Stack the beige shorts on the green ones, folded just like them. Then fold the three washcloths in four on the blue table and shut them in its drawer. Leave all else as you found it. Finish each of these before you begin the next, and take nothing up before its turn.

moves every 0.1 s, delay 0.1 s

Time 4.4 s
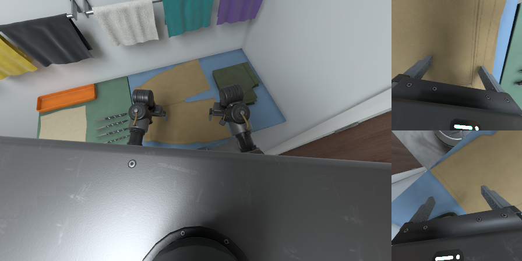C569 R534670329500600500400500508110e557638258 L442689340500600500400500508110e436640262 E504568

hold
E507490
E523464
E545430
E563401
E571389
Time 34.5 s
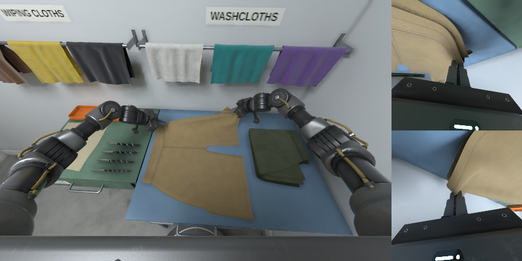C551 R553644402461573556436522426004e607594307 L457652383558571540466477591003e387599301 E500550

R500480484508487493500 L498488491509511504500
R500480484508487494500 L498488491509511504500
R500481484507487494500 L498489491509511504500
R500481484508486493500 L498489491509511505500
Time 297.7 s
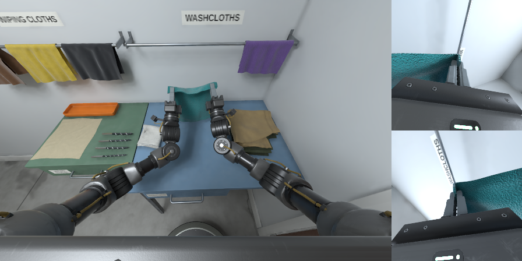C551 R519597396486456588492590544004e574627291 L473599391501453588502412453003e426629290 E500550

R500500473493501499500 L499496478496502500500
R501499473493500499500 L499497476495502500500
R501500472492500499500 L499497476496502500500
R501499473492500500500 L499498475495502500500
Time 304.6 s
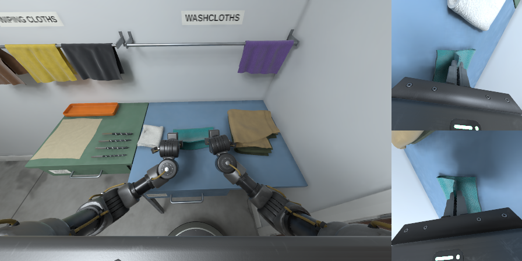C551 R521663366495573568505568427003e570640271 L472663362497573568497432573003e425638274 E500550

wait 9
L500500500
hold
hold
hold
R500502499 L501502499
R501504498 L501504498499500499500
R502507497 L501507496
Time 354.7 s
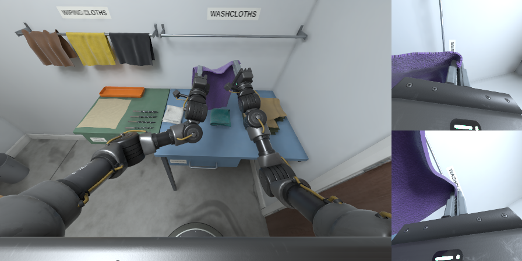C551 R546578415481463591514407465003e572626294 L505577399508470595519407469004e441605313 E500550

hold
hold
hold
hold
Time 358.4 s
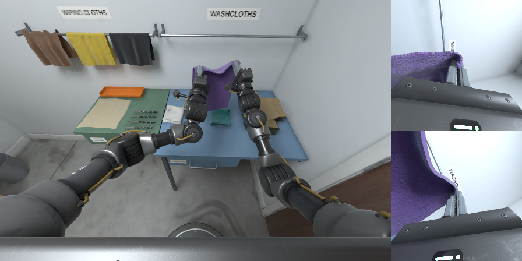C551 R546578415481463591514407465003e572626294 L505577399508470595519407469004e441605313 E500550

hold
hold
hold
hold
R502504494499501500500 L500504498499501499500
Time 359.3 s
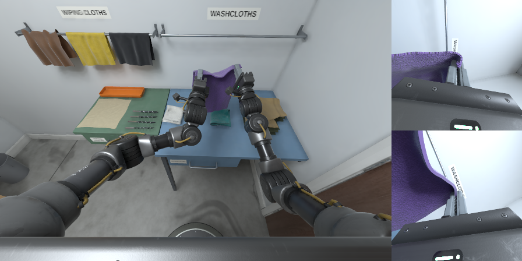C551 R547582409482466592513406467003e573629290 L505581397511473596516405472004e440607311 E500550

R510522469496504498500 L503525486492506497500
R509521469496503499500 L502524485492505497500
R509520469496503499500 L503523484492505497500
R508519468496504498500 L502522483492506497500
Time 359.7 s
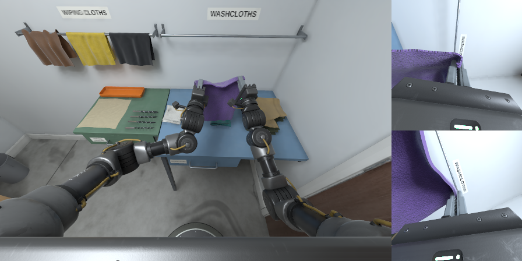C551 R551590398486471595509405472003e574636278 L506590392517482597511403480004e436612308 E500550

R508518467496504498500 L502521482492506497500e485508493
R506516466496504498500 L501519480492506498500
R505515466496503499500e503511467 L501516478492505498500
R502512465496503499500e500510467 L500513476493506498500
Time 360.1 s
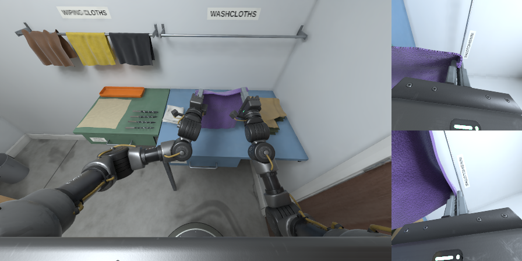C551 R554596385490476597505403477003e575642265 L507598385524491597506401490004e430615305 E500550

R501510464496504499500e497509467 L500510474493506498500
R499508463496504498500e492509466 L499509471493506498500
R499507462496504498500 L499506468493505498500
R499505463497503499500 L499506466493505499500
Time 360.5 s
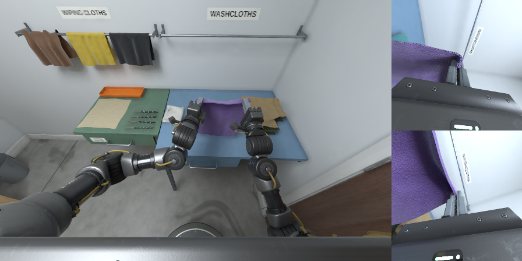C551 R554600372494482598503402482003e574646252 L506602374531500595503400498004e425618302 E500550

R499505463497503499500 L500505464493505499500
R500504465497503499500 L500504463494505499500
R499503467497503499500 L499503463494504499500e500513486
R499502474 L499502468496503500500
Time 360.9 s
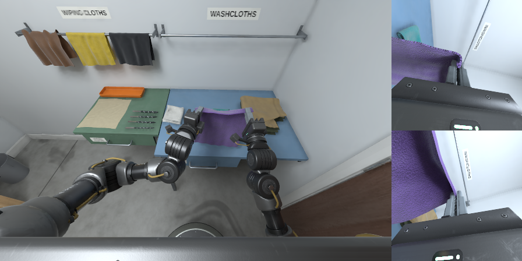C551 R554602358498486599501401486003e570648239 L506604361537507593502400507004e422623297 E500550

R499501481498501500500 L500501477497502500500e507514485
R501500490 L501501487
hold
L500500500
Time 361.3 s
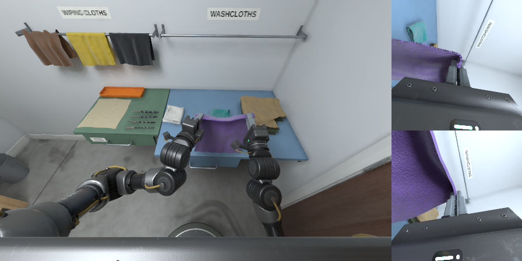C551 R553602351499488599500401488003e567648232 L506604353540510591502401510004e424628292 E500550

hold
hold
hold
R500500500
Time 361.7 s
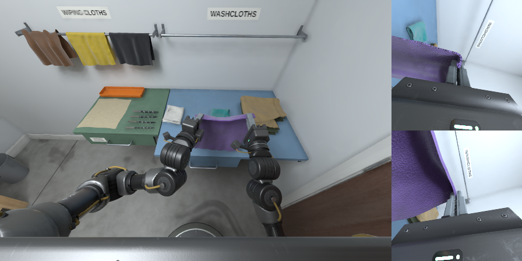C551 R554602351499488599500401488003e567648231 L506604353539510591502401510004e424628291 E500550

hold
hold
hold
hold
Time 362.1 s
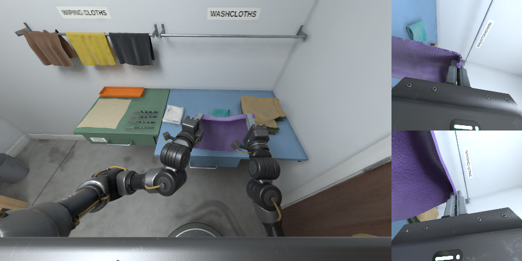C551 R553602351499488599500401488003e567648231 L506604353539510591502401510004e424628291 E500550

hold
R500506504498500500500 L500506504498500500500
R500513508496500500500 L500513508497499501500
R500521516492500499500 L500521516494498501500
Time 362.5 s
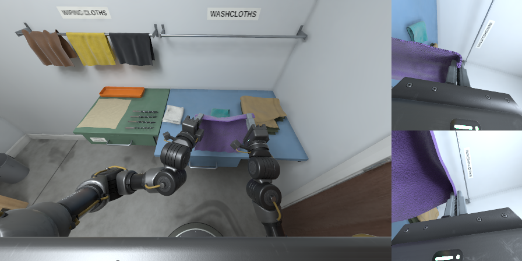C551 R553604352499489599500401489003e567648232 L506605354539511591502401511004e424628292 E500550

R500526522490500499500 L501525522493497502500
R500527527489500499500 L500527527492497501500
R500527528488500500500 L500527528491497502500
R501525529488500500500 L500525529491498501500
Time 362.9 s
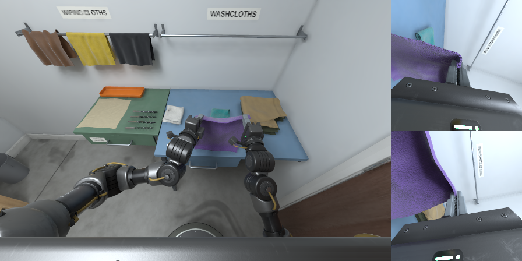C551 R553613361499501600499400501003e567648237 L506615362535519591503402520004e422626294 E500550

R501524529488500500500 L500523529491498501500
R501524530488499499500 L500524529491498501500
R501523529488499499500 L501524529491497501500
R501524529488500499500 L501524529491497501500
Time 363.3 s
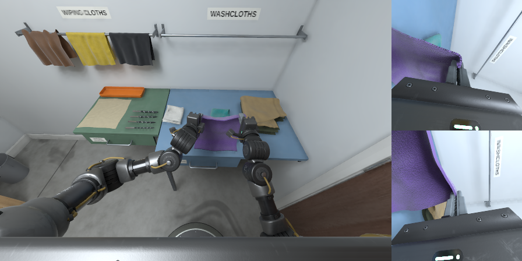C551 R554622372498516599499401516003e568647248 L506624373532530590504405530004e421623296 E500550

R501525529488500500500 L501524529491497501500
R500525529488500499500 L500525528491498501500
R500525528488500499500 L501525527491498500500
R501525527488500499500e501490530 L501525527491498500500
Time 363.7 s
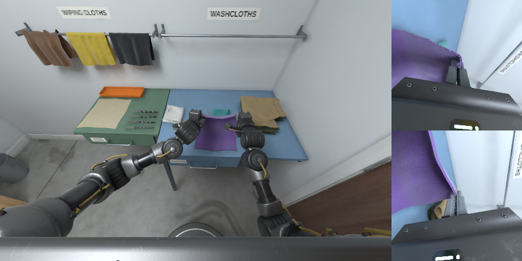C551 R554632383499531595498405531003e567645259 L507633384528540587504409541004e426623297 E500550

R501524526488499500500 L502524526491498500500
R501520522489499500500 L501521522492498501500
R500515517492500500500 L501516516494498500500
R499508509 L500508509
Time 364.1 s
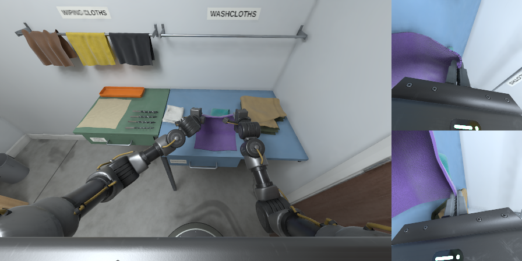C551 R554640392498545590497410545003e567641269 L507642393525549583503414550004e433623298 E500550

R500503503498500500500
hold
hold
hold
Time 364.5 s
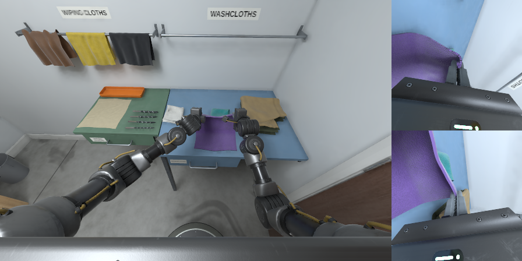C551 R555642394498547588497412547003e567640272 L507643395525551583502414552004e435622299 E500550

hold
hold
hold
R500506497498501500500 L499505497498500501500
R500513494497501499500 L499512494497500501500
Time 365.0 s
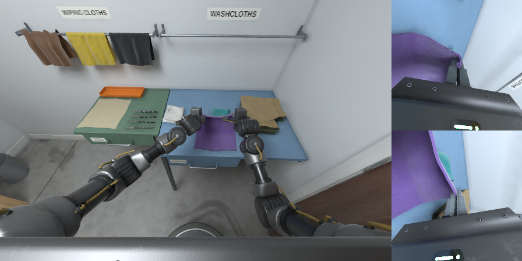C551 R555642394498547588497412547003e567640272 L507643395525551583502414552004e435622299 E500550

R499521487494502499500 L499519487495499500500
R499524480493502499500 L499523481493499500500
R499523474492502500500 L499522476493499500500
R499522471492502499500 L499520474493499501500
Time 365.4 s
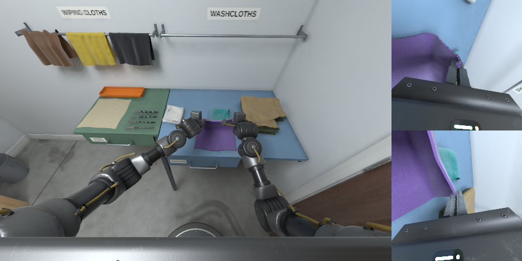C551 R554648390500552585498415552003e566641269 L507650391524555580502417556004e435624296 E500550

R499520470492503499500e506506483 L499519473493499501500
R499520469492503499500e508506483 L499518473493500500500
R500520469492503500500e508505483 L499519473493500500500
R500520470492502500500 L499519474494499500500
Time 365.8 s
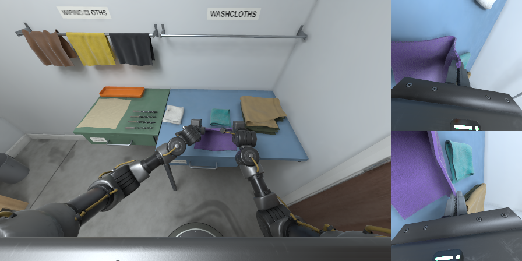C551 R554656379504561580499420561003e568643262 L506657381523562575502423563004e434629291 E500550

R499521470491502500500 L500520474494499500500
R499521471492502500500 L499520475493499500500
R500518476493502500500 L500516479494500500500
R500514482495502499500 L500512484496500501500
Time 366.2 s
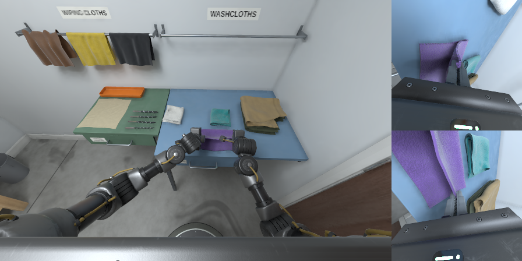C551 R554664367505568573501427569003e569645256 L506664372522568570502428569004e432632286 E500550

R500508490 L500508491498500501500
hold
R500500500499500500500
hold
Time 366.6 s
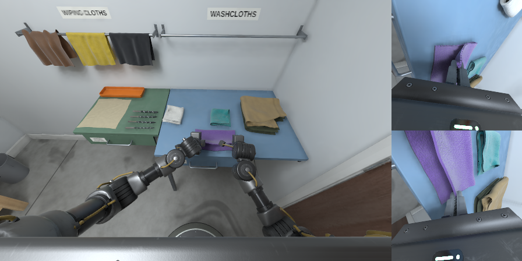C551 R554668362507571570501430572003e571646254 L506668367522570568502430572004e432634284 E500550

hold
hold
R500506496499500500500 L500505497499500500500
R501512492498501500500 L499511493498500500500
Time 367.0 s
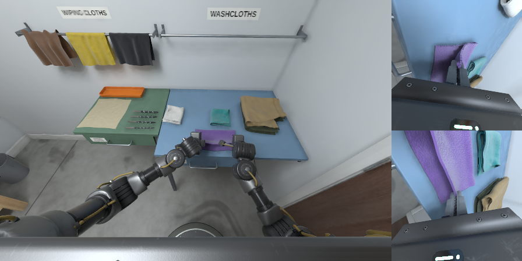C551 R554668363507572569501431572003e571645254 L506668367522570568502430572004e432634284 E500550

R501516489497501500500 L498516491497500500500
R501515489 L497515491
R500510492498501500500 L498510495
R500505496 L499505497499500500500
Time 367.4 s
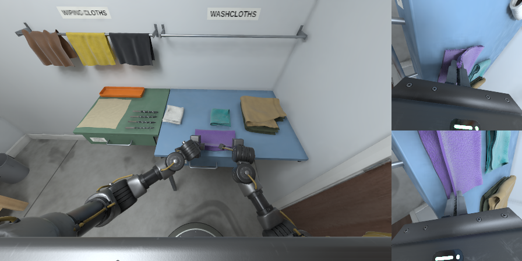C551 R554673359508574567502433574003e570646251 L505673364522572566502432573004e432635281 E500550

hold
hold
hold
R500499502500500500510 L500499501500499500510
R500498503500500500513e502500503 L500498503500499500512
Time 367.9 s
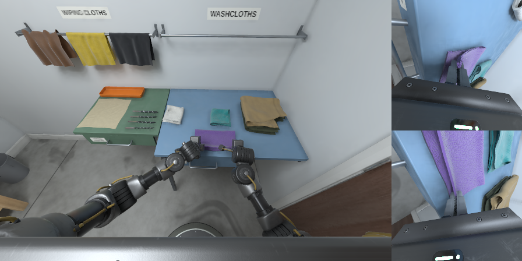C551 R554674358508574566503433574003e570646251 L505674364522572565502433574004e431635281 E500550

R500497505e502499504 L500497505
R500497504500500500510e502499504 L500497505499500500521
R500496502e501499502 L500496501
R500496497501500500500e503501498 L499495496500500500510
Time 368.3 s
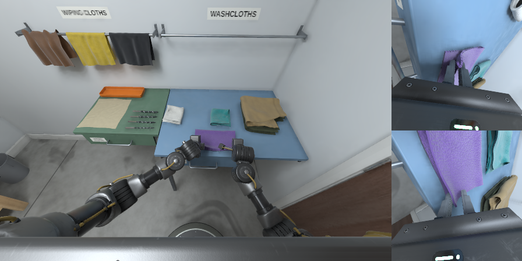C551 R554673360508574567503433574025e571646252 L505673365521572566502433574017e432635282 E500550

R499495492502500500500e506501493 L496495488502501499500
R498496486502500500504 L494495483503500499500
R498494484503500500500 L493494480503500499500
R498492485503500499500 L494491480503500499504
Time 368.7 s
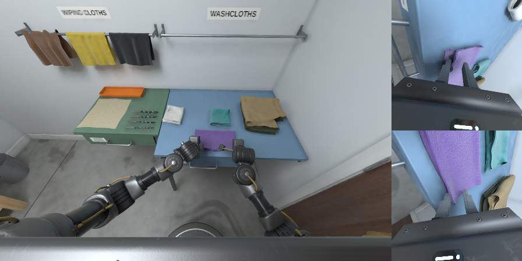C551 R554671357508573568503432573029e573646250 L504671362522571567501432573027e429636280 E500550

R499487488503500499500 L494487483503500499500
R499483492503500499503 L496484487504500499500
R499483495 L497484491503500499500
R499487497501500500500 L498488494502500499500
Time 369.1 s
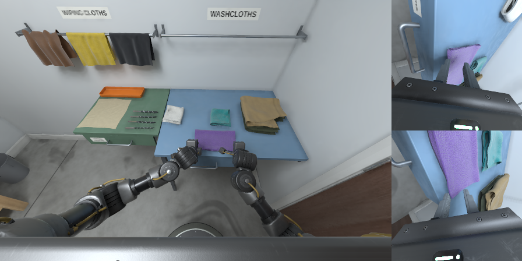C551 R553667352509570571502429570032e576646248 L502667356523568570500428570031e422635280 E500550

R500493498 L499493497
hold
hold
hold
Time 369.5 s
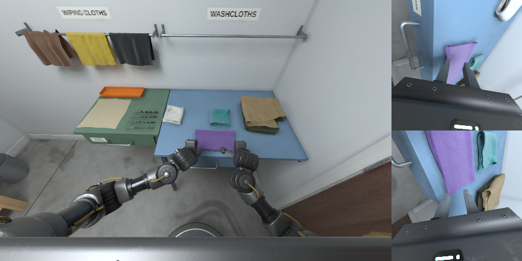C551 R553663351509569571502428570032e576646250 L501663354524567571500427569031e420634281 E500550

hold
hold
L500500501
hold
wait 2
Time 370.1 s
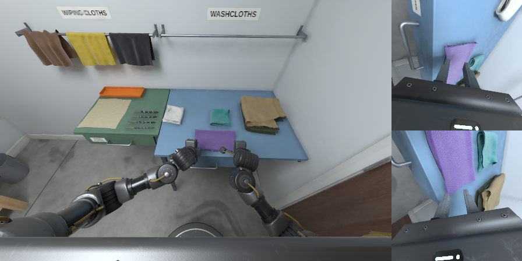C551 R553663352509569571502428570032e576646250 L501663354523567571500427569031e420634281 E500550

L499500492501501499500
L497501483502503498500
L494503471504505497500
L491506464505506496500
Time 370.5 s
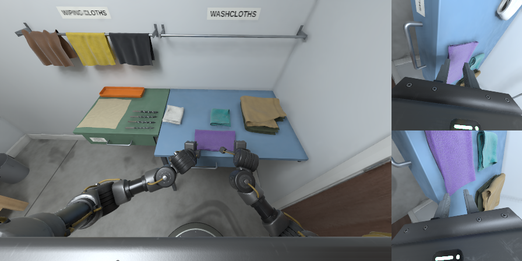C551 R553664351509569571502428570032e576646250 L500664350526565571500426567031e417634280 E500550

L490510460505508495500
L489514461505508494500
L490520465505509494500
L490526468504508494500
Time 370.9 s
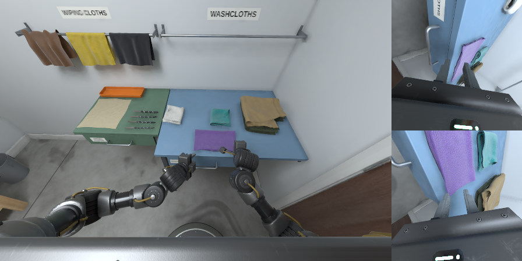C551 R553663352509569571502428570032e576646250 L497667336537558572501422562031e406634274 E500550

L491531474504508494500
L492534479503507494500
L494530485503506495500
L496524490502505497500
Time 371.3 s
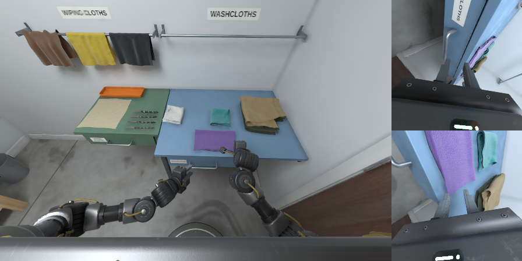C551 R553663352509569571502428570032e576646250 L494679327548551571501419558031e398635265 E500550

L498514494501503498500
hold
hold
hold
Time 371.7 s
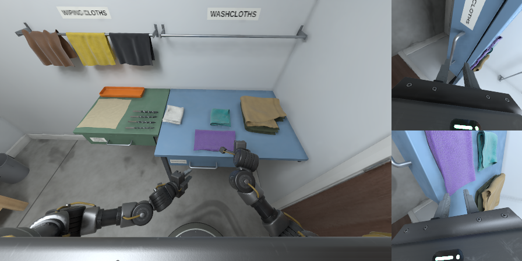C551 R553663352509569571502428570032e576646250 L493684324552549570501418557031e396635262 E500550

hold
R499499501501499500500
R498497505501498499500e505499504
R496494510502496497500e506498508
R494490516503493495500e507497512
R490488520504490493500e507497512
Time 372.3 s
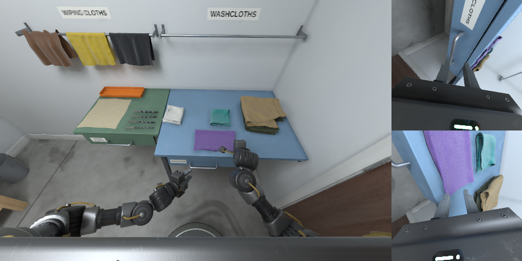C551 R552662353508568573499427569032e578645252 L493684325552549570501418557031e396635262 E500550

R488485523505488492500e509495515
R484484526506486491500e511494518
R482483528506484490500e512492520
R479484528506482488500e513491522
